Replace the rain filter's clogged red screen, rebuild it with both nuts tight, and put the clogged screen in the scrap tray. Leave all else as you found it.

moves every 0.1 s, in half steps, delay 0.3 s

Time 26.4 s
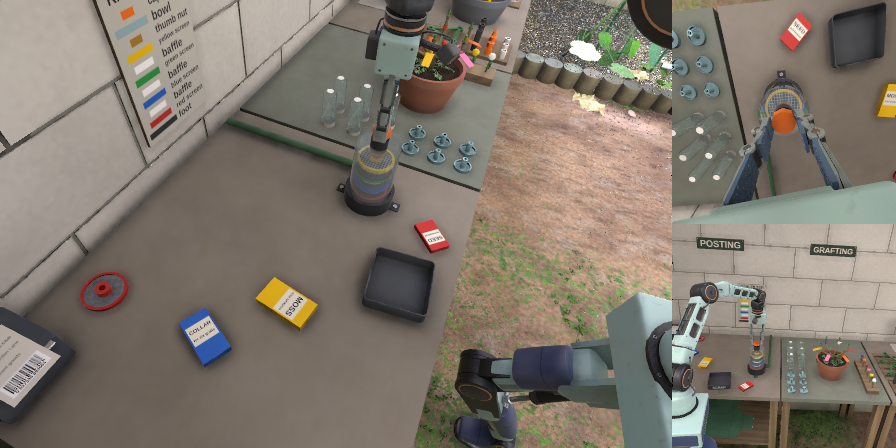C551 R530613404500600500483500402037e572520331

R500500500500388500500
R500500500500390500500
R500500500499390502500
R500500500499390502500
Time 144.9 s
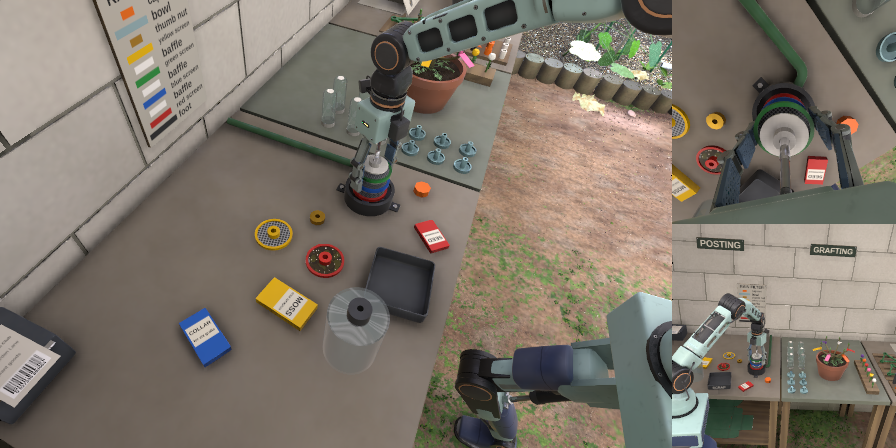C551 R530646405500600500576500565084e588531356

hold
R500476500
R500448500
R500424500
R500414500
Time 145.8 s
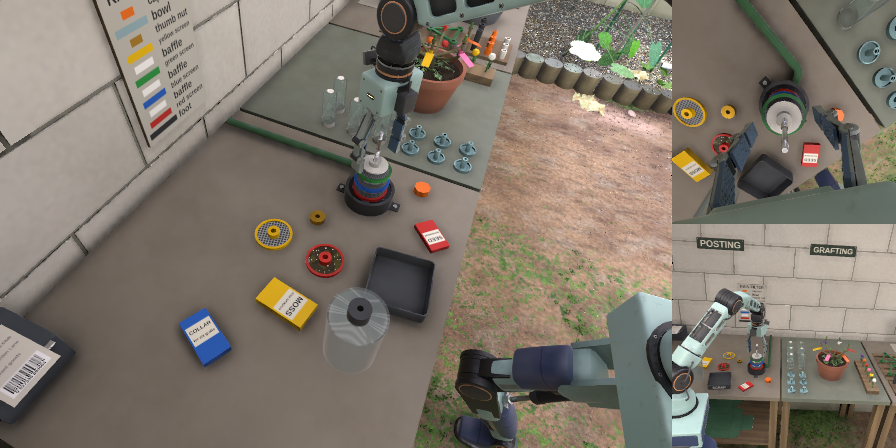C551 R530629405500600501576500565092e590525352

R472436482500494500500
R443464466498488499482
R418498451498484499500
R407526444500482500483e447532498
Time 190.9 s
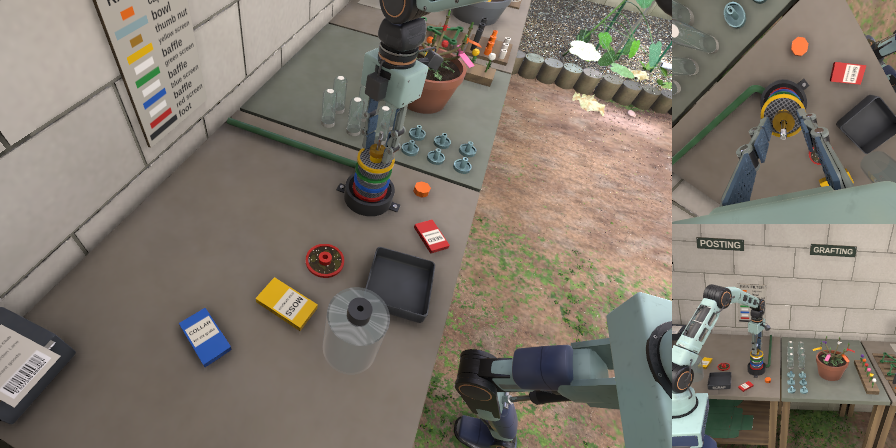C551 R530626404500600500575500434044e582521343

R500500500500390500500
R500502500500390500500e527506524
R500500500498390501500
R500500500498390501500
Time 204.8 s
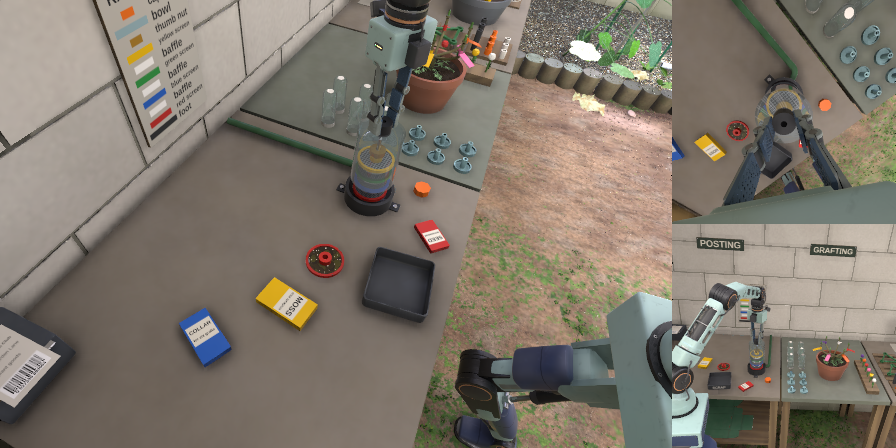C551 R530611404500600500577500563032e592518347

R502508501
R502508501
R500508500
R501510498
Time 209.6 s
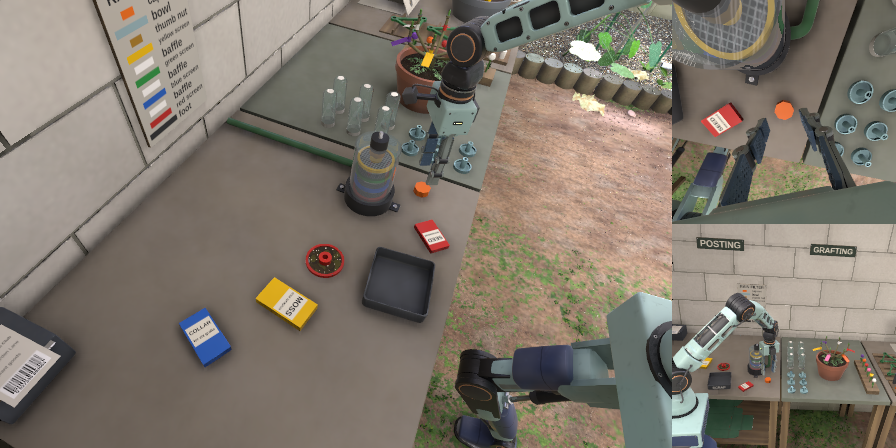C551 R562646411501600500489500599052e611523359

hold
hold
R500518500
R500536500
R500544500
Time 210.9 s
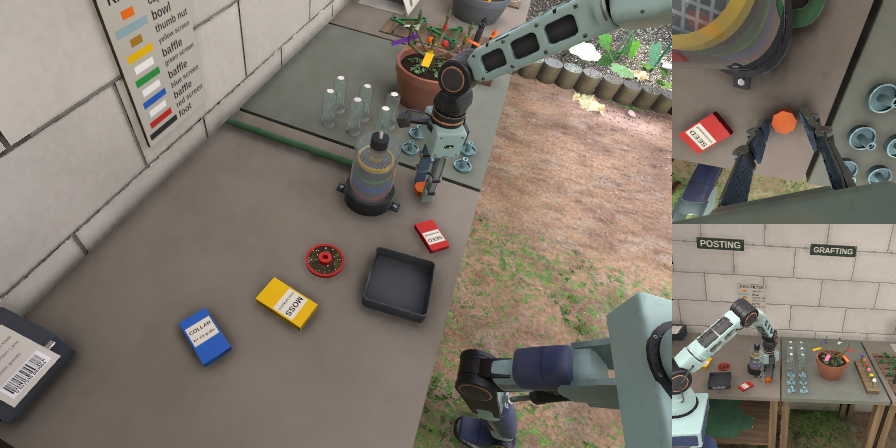C551 R562658411501600500489500599052e608530364

R500500500500500500500
hold
hold
hold
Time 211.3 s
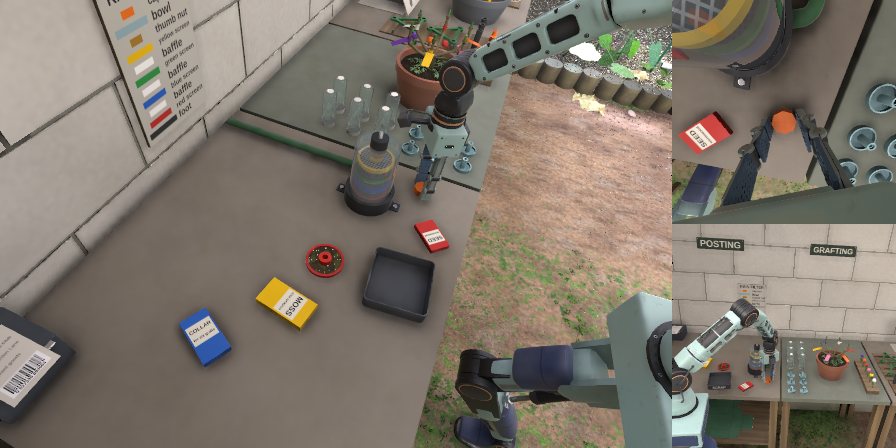C551 R562658411500600500489500599037e608530364

hold
R500500500500500500490
hold
hold
hold
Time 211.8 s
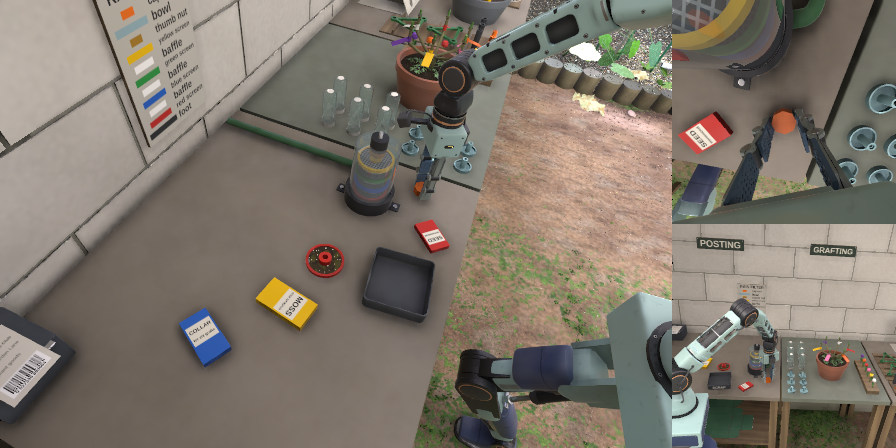C551 R562658411500600500489500599036e608530364

hold
R500476500
R500448500
R500424500
R500418500
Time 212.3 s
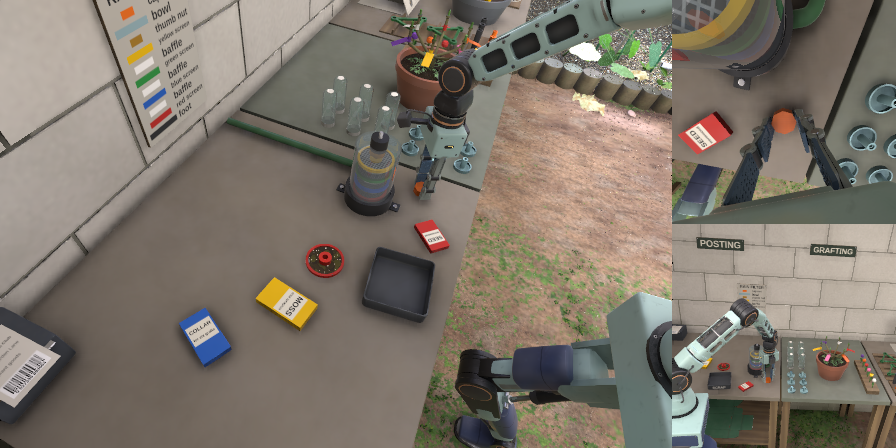C551 R562658411500600500489500599036e608530364

R500412500
R498410499500496500500
R488414499500484500500
R474418495498466499500e510482484
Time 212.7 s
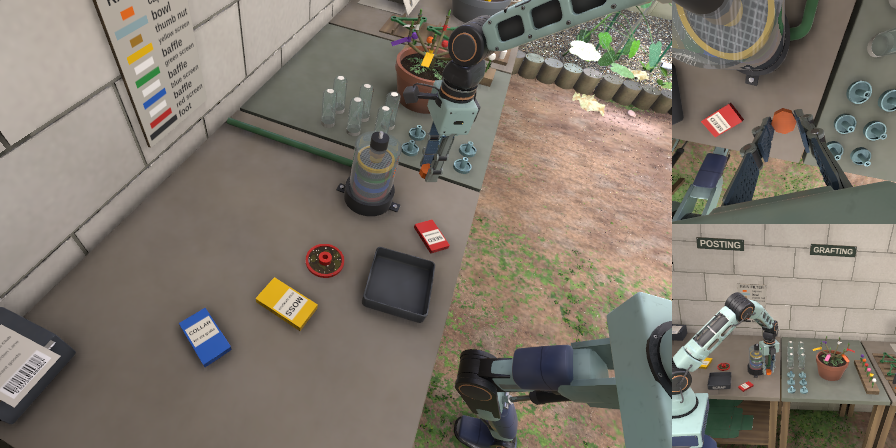C551 R562642411500600500489500599036e611523359

R459434491498444499500e503496497
R447448490500428500500e493504502
R439456490500420500500e486510507
R439460488500418500500e483514510
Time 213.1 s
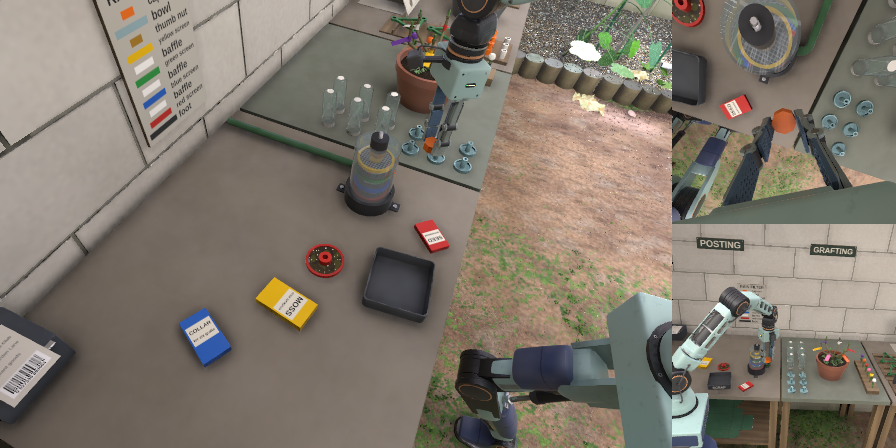C551 R558623410500600500471500596036e613516353

R437460487500416500500
R439462488500418500500
R443462489500422500500
R445466487499426502500
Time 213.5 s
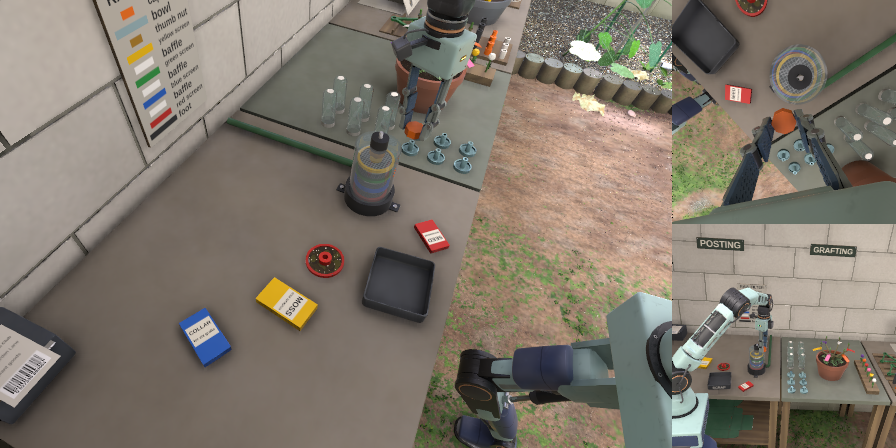C551 R545613408500600500421500562036e611517354

R457486491499440502500
R471508494500458500500
R484520498500478500500
R494520498
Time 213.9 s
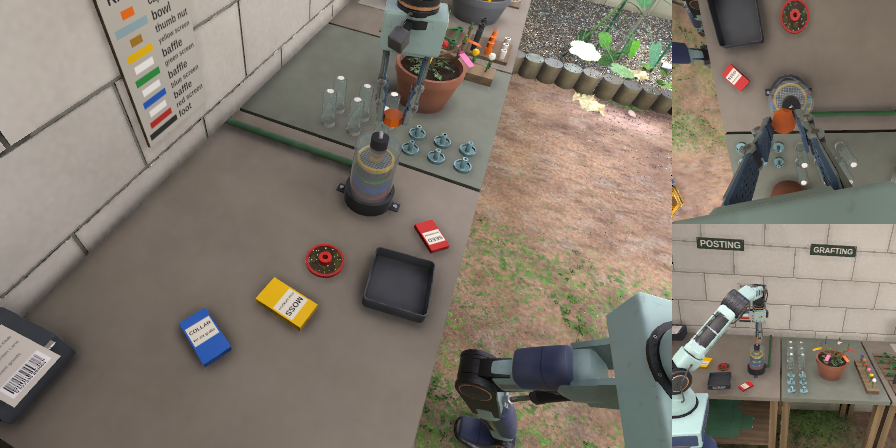C551 R533605405500600500400500509036e605521356

R500512500
hold
hold
hold
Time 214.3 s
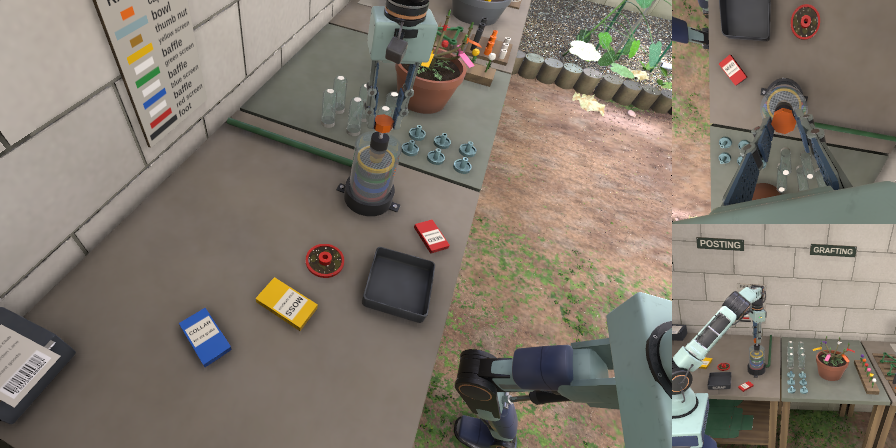C551 R530609404500600500400500495036e603524358

R502502501
R502506501
R499508502
R499510502
R500510500
R501510498
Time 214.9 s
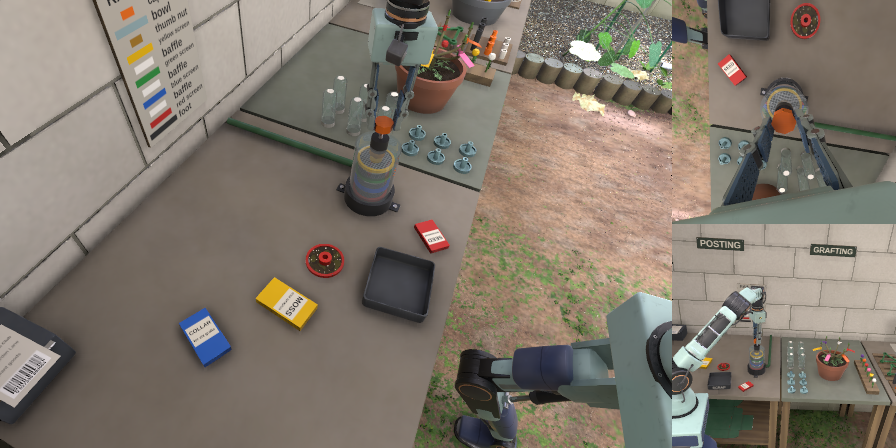C551 R530610405500600500400500495036e603524358

R500510500
R500510500
R500510500
R500510500
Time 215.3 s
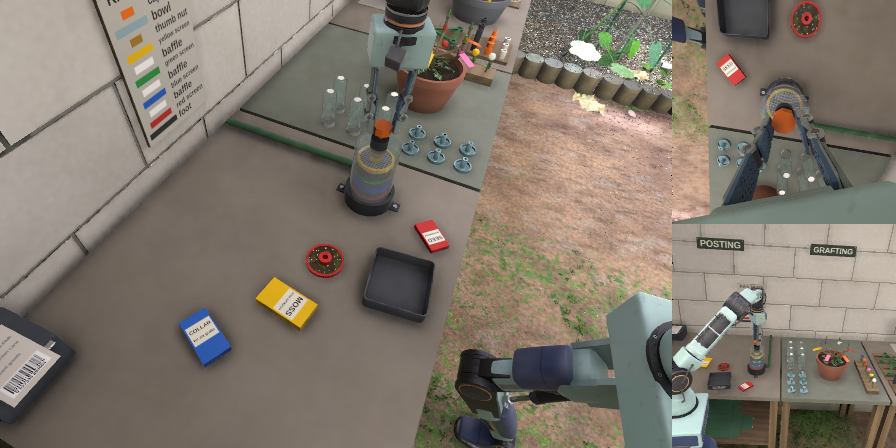C551 R530612405500600500400500495036e603525358

R500500500
hold
hold
hold
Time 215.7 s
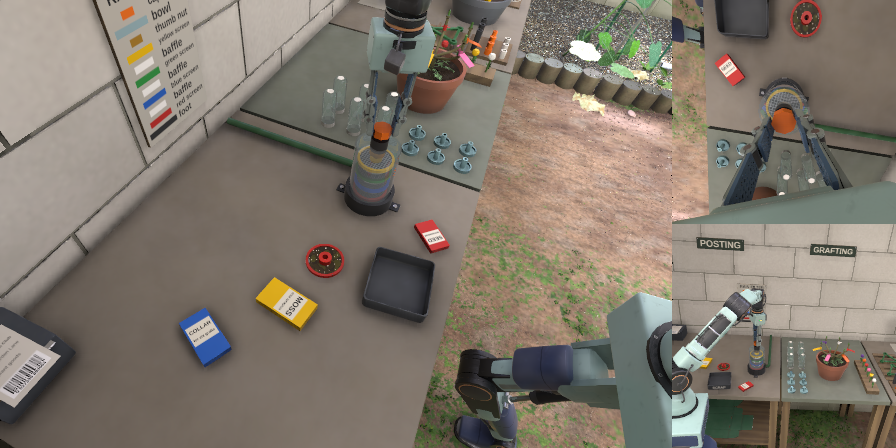C551 R530613405500600500400500495036e603525359

hold
hold
R500500500500546500500
R500500500500592500500
R500500500501608498500
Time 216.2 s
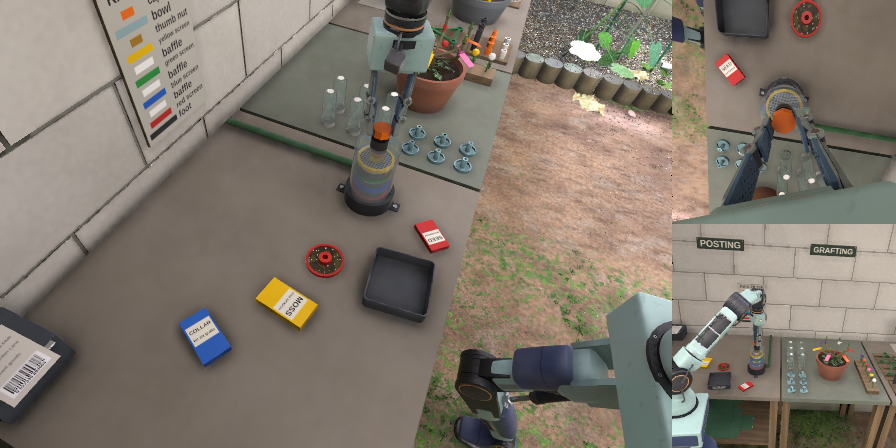C551 R530613405500600500400500495036e603525359

R500500500501608498500
R500500500501612498500
R500500500501610498500e485490486
R500500500501612498500
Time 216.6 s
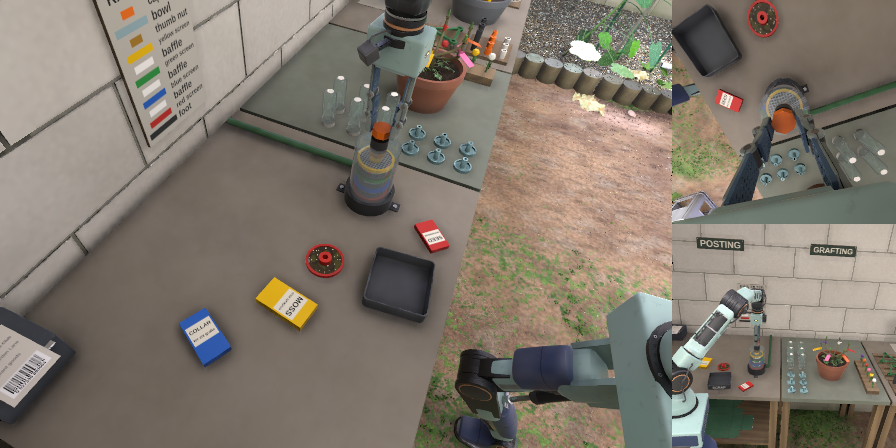C551 R530613405500600500417500556036e600523356

R500500500501612498500
R500500500501612498500
R499502502501610498500
R499502502501612498500
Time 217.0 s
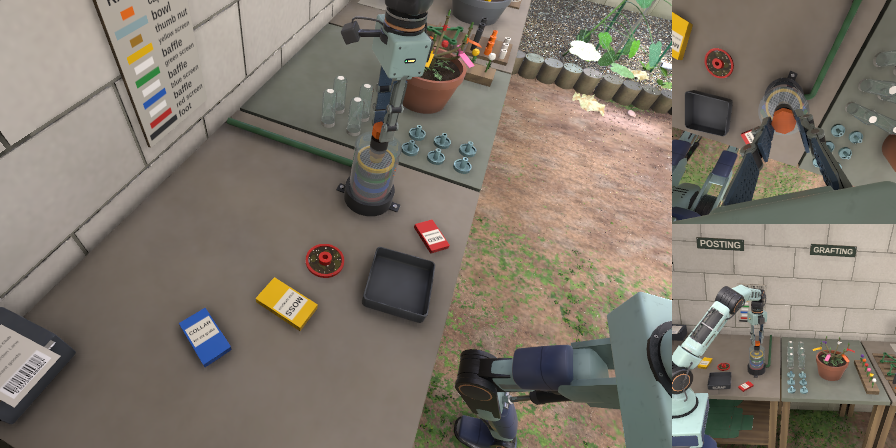C551 R530613405500600500487500599036e597520352

R499502502502608499500
R501502502502610499500e488494484
R501502502502610499500
R501502502502610499500
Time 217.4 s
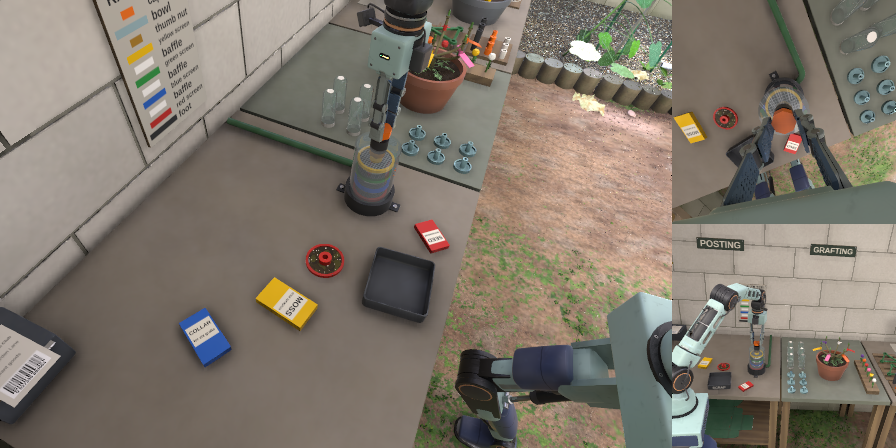C551 R530613404500600499564500576036e592519348

R501502502501612498500
R501502502501610498500
R501502502501612496500
R501502502501610496500
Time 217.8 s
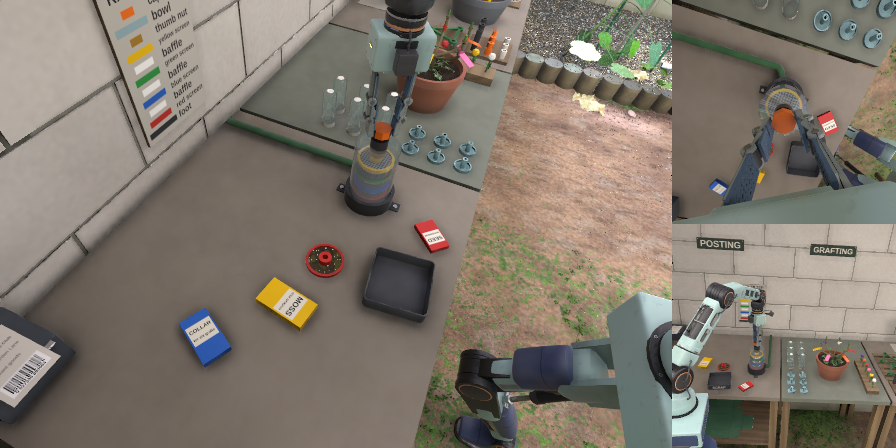C551 R530613404499600500600501505036e589517345

R501502502501608496500
R503502503501610496500e485502488
R503502503501612498500
R503502503501610498500
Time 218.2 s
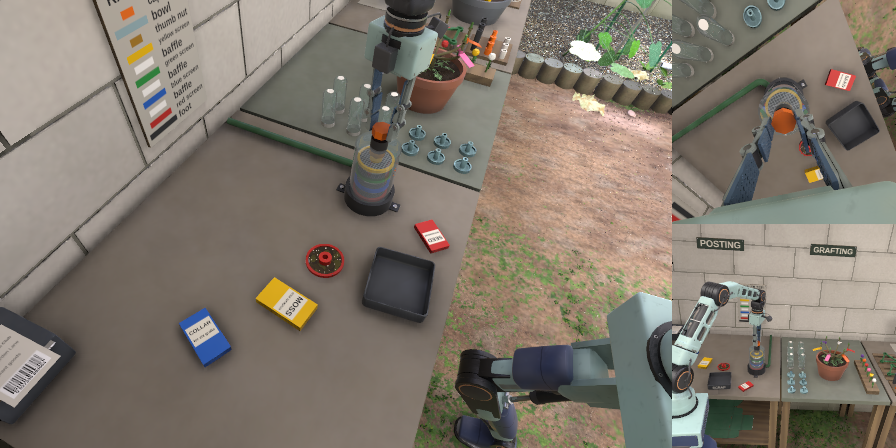C551 R530613404499600500571500429036e584517340

R503502503501602498512
R503500503500564500500
R502500501500512500500
R501502498500454500500
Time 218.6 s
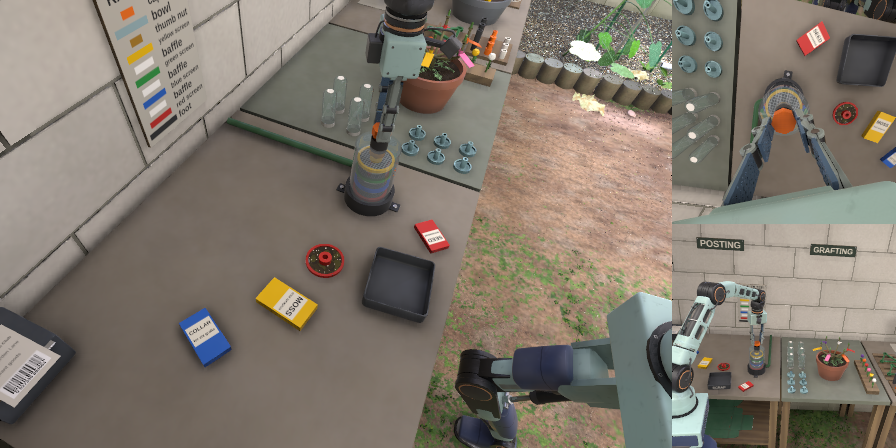C551 R530613404500600500496500400036e581517337

R501502498500412500500
R502500501500392500500
R500500500500390500500
R498500499500390500500
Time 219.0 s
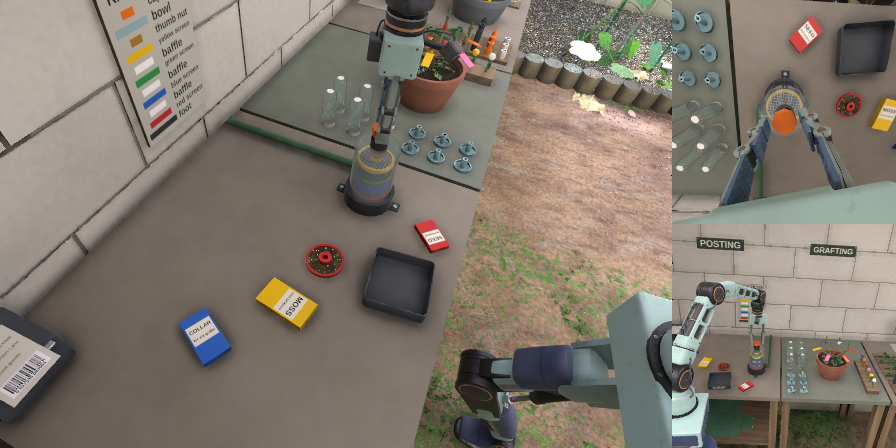C551 R530613405500600500502500400048e580517337

R500500500500390500500
R500500500500392500500e521504520
R500500500498392499500
R500500500498390499500
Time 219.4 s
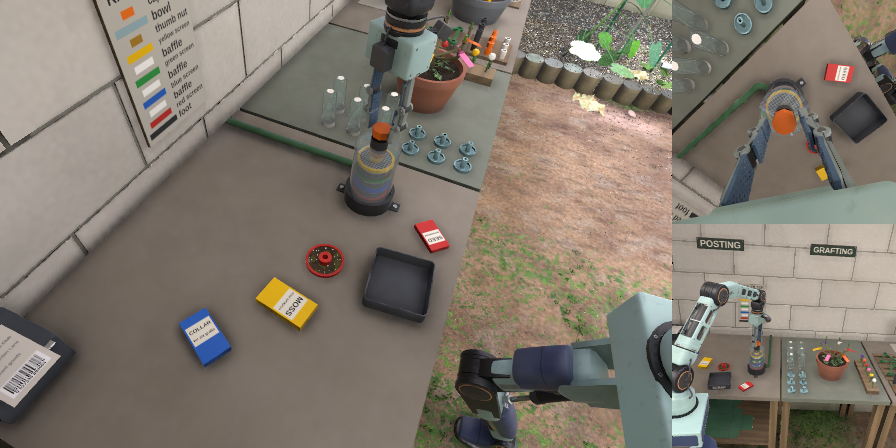C551 R530613405500600500575500434048e584517340

R500500500500392500500
R500500500500390500500
R500500500500392500500
R500500500500392500500
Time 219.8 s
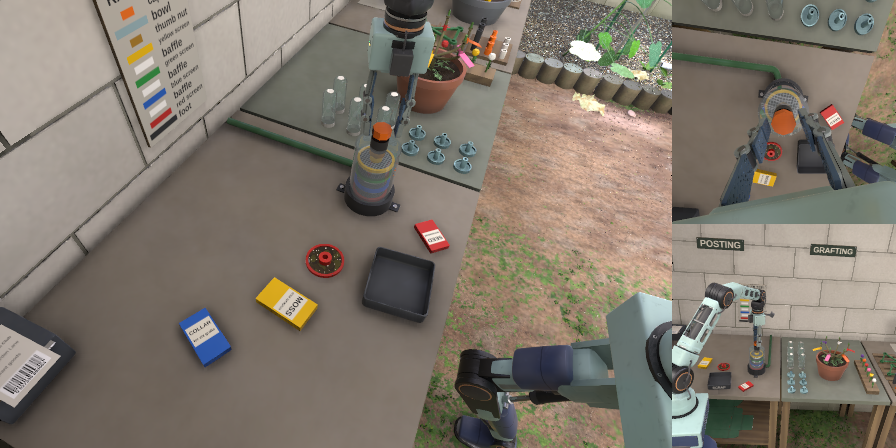C551 R530613405500600500599500510048e588518344

R500500500498392499500e523508523
R500502500498390499500
R499502502499392502500
R499500498499392502500
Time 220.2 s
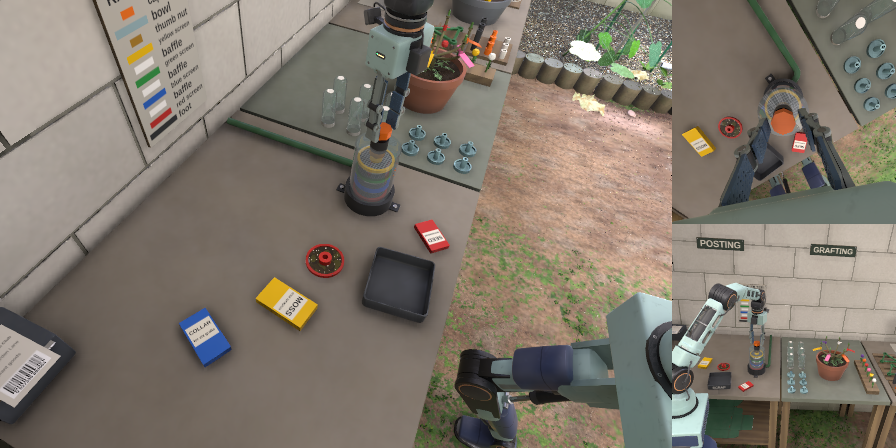C551 R530613405500600501560499580048e591518347

R500500500500390500500
R500500500500392500500
R500500500498392499500
R500500500498392499500
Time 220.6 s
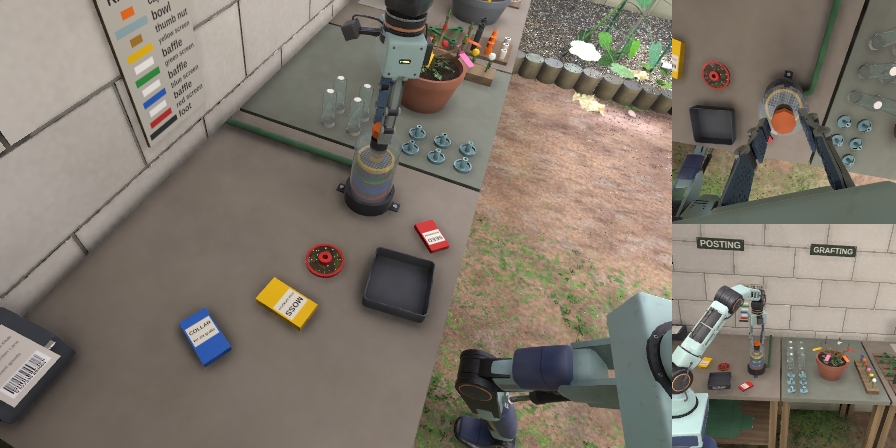C551 R530613405500600500482500598048e596520351

R500500500500390500500e521516520
R500498500500390500500
R500500500499398502481
R500502500499434502500
